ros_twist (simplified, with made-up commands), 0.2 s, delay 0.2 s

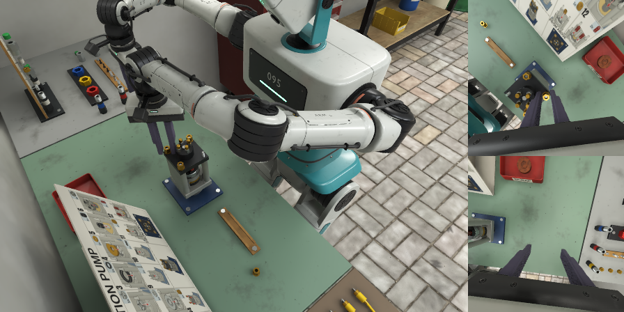R 377 -361 192, 0 0 -100, 4 -100 0, 77. L 404 -118 182, 0 0 -100, 85 -53 0, 23. Base. Camera 574 458 815, -36 -54 -76, -82 57 -1

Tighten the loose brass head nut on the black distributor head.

right_twist: {linear: {x: 0.000, y: 0.000, z: 0.000}, angular: {x: 0.00, y: 0.00, z: 0.00}}
right_gripper: {position: 0.077}
left_twist: {linear: {x: 0.000, y: 0.000, z: 0.000}, angular: {x: 0.00, y: 0.00, z: 0.00}}
left_gripper: {position: 0.000}
cmd_vel: {linear: {x: 0.000, y: 0.000}, angular: {z: 0.00}}
